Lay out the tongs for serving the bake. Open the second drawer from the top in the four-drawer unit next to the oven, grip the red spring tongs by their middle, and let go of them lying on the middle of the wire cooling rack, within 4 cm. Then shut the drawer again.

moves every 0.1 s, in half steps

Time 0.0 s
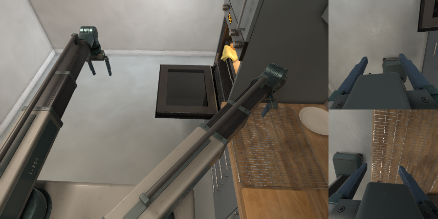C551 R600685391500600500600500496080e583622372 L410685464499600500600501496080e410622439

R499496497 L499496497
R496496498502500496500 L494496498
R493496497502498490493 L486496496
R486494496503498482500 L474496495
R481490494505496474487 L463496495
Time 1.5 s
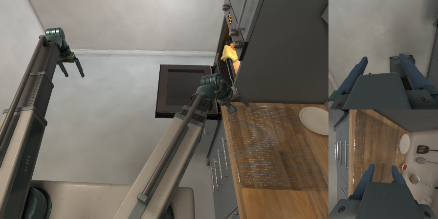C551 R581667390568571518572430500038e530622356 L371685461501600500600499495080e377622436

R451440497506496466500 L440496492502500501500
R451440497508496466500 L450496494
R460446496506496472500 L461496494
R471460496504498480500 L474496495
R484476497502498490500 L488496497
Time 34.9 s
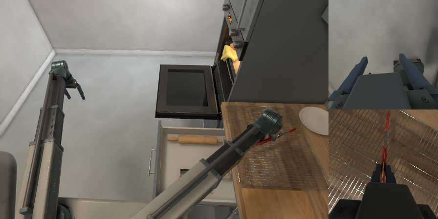C551 R635723383544588517538500407012e588667356 L359730460500600500600500495080e366667435

R499500497 L501502498
R499500497 L498502499
R499502497 L498502499
R498502499 L499504497
R500504500 L499504497
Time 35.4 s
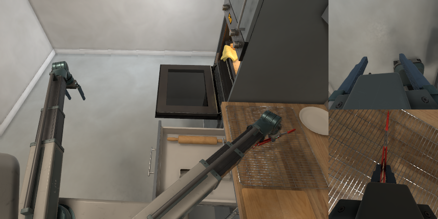C551 R635724383544588517538500407012e588669356 L359731460500600500600500495080e366669435

R501504498 L499506497
R499506497 L498506499
R498504499 L498506499
R498504499 L499506497
R499506497 L499508497
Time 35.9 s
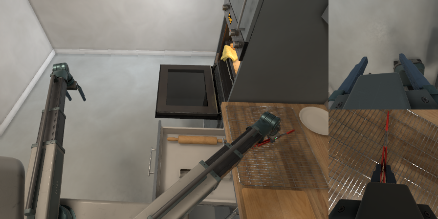C551 R636726383544588517538500407012e588671356 L359734460500600500600500495080e366671435

R499506497 L499508497
R499506497 L498508499
R499506497 L498506499
R499508497 L501508498
R499496497500500500500e500498500 L501496498e500498500
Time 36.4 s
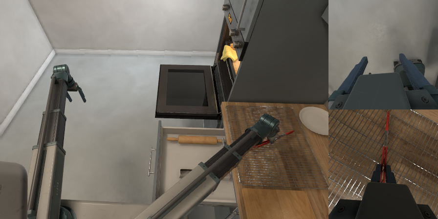C551 R636728383545588519538500408012e588674355 L359736460500600500600500495080e366674435

hold
hold
hold
hold
R500496500500500500540
R500496500500500500540
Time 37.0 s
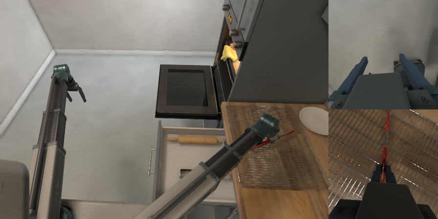C551 R636728383545588518538500407012e588673355 L359736460500600500600500495080e366673435

R499496497500500500540
R499496497500500500540
R499496497500500500540
hold
hold
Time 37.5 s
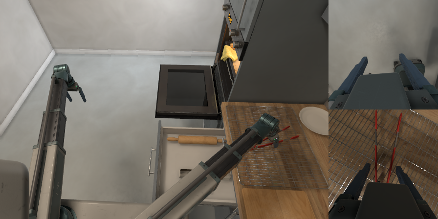C551 R636728383545588518538499407065e588673355 L359736460500600500600500495080e366673435

hold
hold
R498492499502500494500
R496484498505500489500
R493472495508500482500
R492462494512500472500
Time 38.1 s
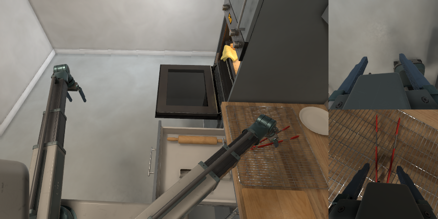C551 R635725383551583521538500407068e583673353 L359736460500600500600500495080e366673435

R485454494513500471500
R476452494513500471500
R453460497509502478500
R431472499506502485500
R414484502503504493500
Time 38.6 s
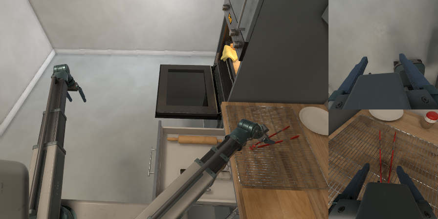C551 R625716382568568527537500407068e564673347 L359736460500600500600500495080e366673435

R403492504502504496500
R398496504501504498500
R396498503500504500460
R395498505500504500460
R400496505500504500460
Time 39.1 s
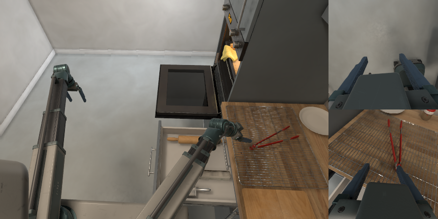C551 R597715384571566525533500406068e538673347 L359736460500600500600500495080e366673435

R398496504500504500500
R398498504500504500460
R400498505502504501460
R397498506502504501470
R399496511500504500500
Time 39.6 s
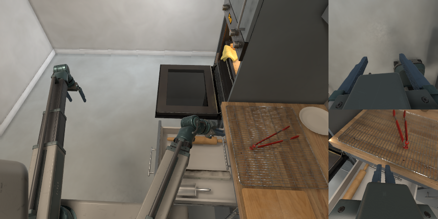C551 R568714386572566522529500404001e514673348 L359736460500600500600500495080e366673435

R402496517500504500500
R402498517500504500500
R399498511500504500500
R397498506500504500500
R398498500500504500500
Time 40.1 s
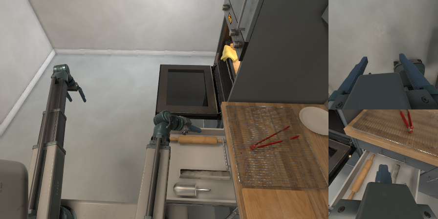C551 R540714389573565519525500403000e492673352 L359736460500600500600500495080e366673435

R399498496500504500500
R399498492500504500500
R399498496500504500500
R399498502500504500500
R397500506502504501500
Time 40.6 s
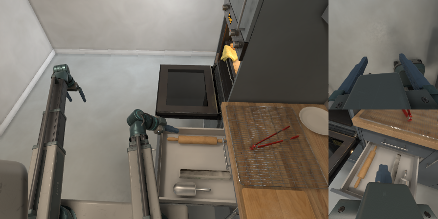C551 R512714389575564516522500402000e470673354 L359736460500600500600500495080e366673435

R397500506500504500500
R397500506500504500500
R397498506500504500500
R404498505500504500500
R409500504500504500500
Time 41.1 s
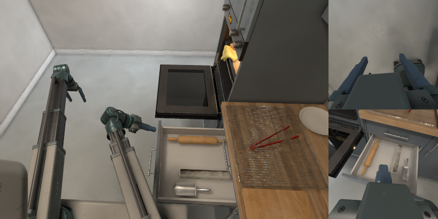C551 R486713390575564514518500402000e447673359 L359736460500600500600500495080e366673435

R432500501
R456498501500502500500
R482498501
R496500498
hold
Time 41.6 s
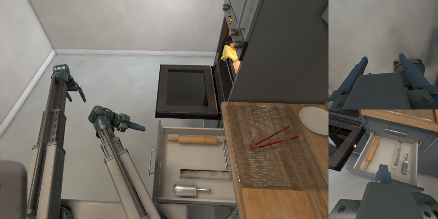C551 R472713391576564513516500401000e438673361 L359736460500600500600500495080e366673435

hold
hold
R501502498 L501500498
R501510498e499512502 L501508498e499512502
R501518498e499520502 L501516498e499520502
